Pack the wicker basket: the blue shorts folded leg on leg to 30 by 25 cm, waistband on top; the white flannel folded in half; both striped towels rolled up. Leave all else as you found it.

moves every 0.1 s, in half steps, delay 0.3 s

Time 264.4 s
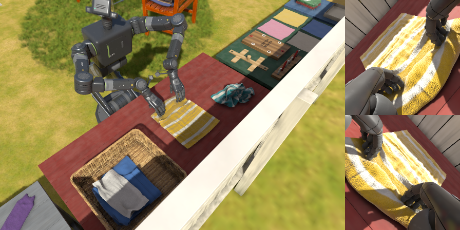C552 R480790480497600503588504454073t515503625i521591625m504591625r488591621l473593608e386720467 L509790509497600503450496587073t515497624i521409625m504408625r487408622l472407608e515710600

R494504503 L496504503r501501500
R493506505 L493504505m500501501
R489506508 L489504510
R484506513 L484504515m500502501
R479506520i501499500m501498501 L483506519
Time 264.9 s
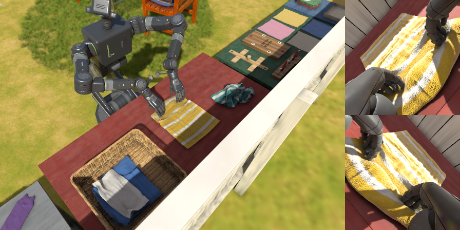C552 R480790480497600503588504453073t515503625i521591626m504591625r488591621l473593608e386720467 L509790509497600503450496587073t515497624i521410626m504409625r488409622l472407608e515710600

R475506522 L479506522r500501500
R476506524i501497500m501497501 L479504522i500502500m501503500
R477506522 L479504522
R479506520i500497500m500496500 L483504519m501504500
R484506515i500497500m500496500 L486506514
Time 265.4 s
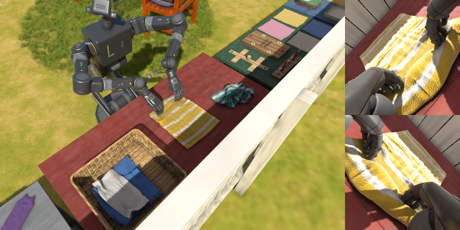C552 R476790483498600502588503453075t515503625i521593626m504593626r488591621l473593608e384720466 L506790512497600503450496587074t515497624i521408626m504408625r488409622l472407608e515710602

R488506510m500496500 L491504510r499500500
Ri499497500m500496500 Li500502499
hold
hold
L497504505
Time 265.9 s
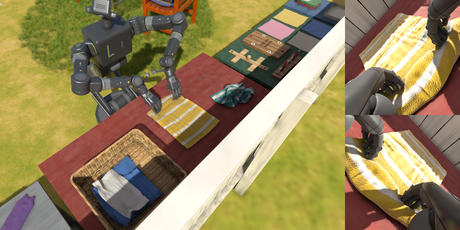C552 R473790486498600502588503453073t515503625i522591625m504591625r488591621l473593608e382720466 L503790514497600503450496587073t515497624i521409625m504409625r488409622l472407608e516710604

R496502503t500497500i500501500m501500501r500503500l500502499 L497502505t500502500i500499501m500500501r500498500l500498499
R496488503t500491500i500508501m501507501r500508500l499507497 L497486505t500507500i500492501m500494501r500492500l500494497
R498472500500500500500i500509500m501510500r500508500e498478502 L498472502500500500500t500509500i500489501m500490501r500488500l500493497
R504466497i499509499m500510500r500506500e500478502 L502466498498500498500i500490499m500490500r500489499l500496498e493482505
R509470492497500496500i500504499l500502499 L507472495495500497500i500497499r500497500l500498499e496486503
R517480483495500497500i500501500m499501500 L516480485495500497500i500502500m500499499r500502500e495488495
R524488476495500495500m500499500 L525488478495500497500e496500487
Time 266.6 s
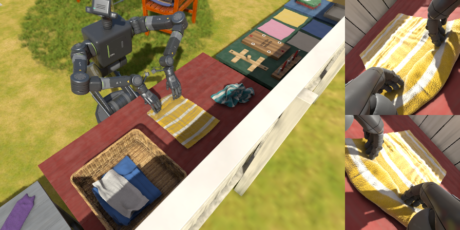C552 R473787486497600503588504453089t515494625i521599626m505598626r488599621l472599605e382717466 L503787515497600503450496587089t515505624i521399626m504402626r487399622l472401605e516708605

R519496481 L519494481497500496500m500501500e498506486
Ri500499500 Le499502494
R500496500
hold
hold
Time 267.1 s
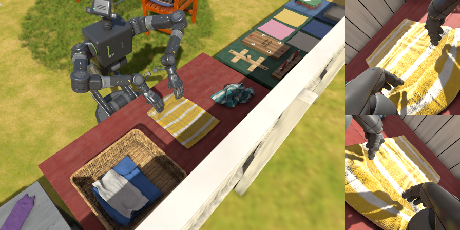C552 R477784482500600500588500453092t515494625i521601625m504601626r488601621l472600605e383716467 L507784511500600500450500587090t515506624i521404627m504399625r487399621l472400605e515706604

hold
L500500500
L500500500
L500500500
hold
hold
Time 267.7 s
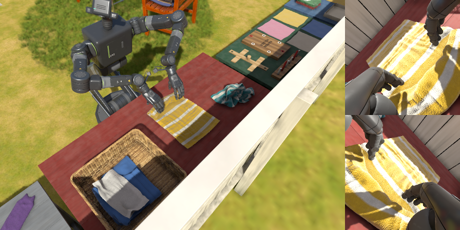C552 R478784482500600500588500453092t515494625i521600625m504601626r488601621l472600605e383716467 L507784511500600500450500587090t515506624i521404627m504399626r487399621l472400605e515706604

R501498506500498500500t500496499i500504500m500503500r500504500l500503498 L494498499500504500500t500504499i500492498m500496500r500496500l500497499
R506500509500494500500 L489498496500508500500
R510500512500486500500 L482500491500514500500l500498499
R511502514500482500500 L482502489500518500500
R509504515500478500500 L482506491500520500500
R506510511498480500500 L487510494498520500500
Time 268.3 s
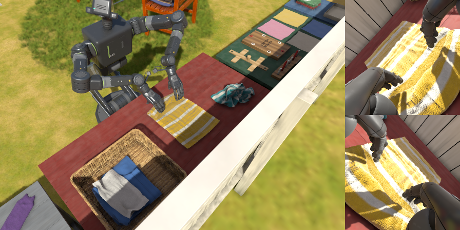C552 R479784483500600500590500457096t515490624i521604625m504603626r488604621l473600605e384717467 L506784510500600500454500589096t515510623i521397625m504396626r487396621l472398604e515707603

R503518508498486498500 L491518497498514498500
R501526504 L496526501
R498528502 L498528502
R498524500498500498500 L498524502
R498514502
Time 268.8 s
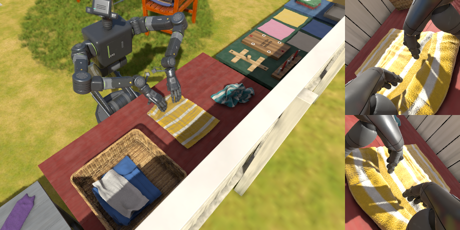C552 R480787485500600499595500469096t515490624i521604625m504604626r488604621l473600605e384718467 L503787508501600499466501594096t515510623i521397625m504396626r487395621l472397603e515709602

L498504502
L498498502498500498500
hold
hold
L500498500
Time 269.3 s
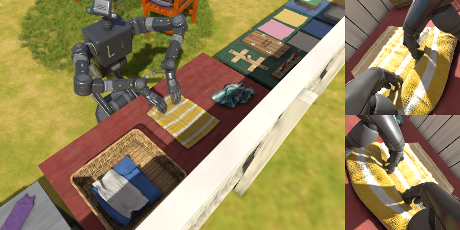C552 R480791485501600498595499469096t515490624i521604625m504604626r488604621l473600605e385721466 L503791508501600499466501594096t515510623i521397625m504396626r487395621l472397603e516712601

Rt500507501i500492501m500496500r500494500l500494503 Lt500491501i500505500m500505500r500506500l500504502
R496498503t500513501i500487501m500490500r500488500l500489504 L498498502t500485501i500510500m500510500r500512500l500508504
Rt500513500i500488500m500489499r500487500l500489504 L497498505t500486501i500509500m500511500r500512500l500508504
R494498503t500510500i500490500m500489500r500487500l500490502 L495498505t500489500i500506499m500511500r500512500l501507503
R497498505t500510500i500490500m500488500r500488500l500489500 L495498505t500488500i500508499m500512500r500512500l501509503
R497498505t500512500i500489500m500488500r500488500l500489500 Lt500488500i500510500m500512500r500512500l500511502
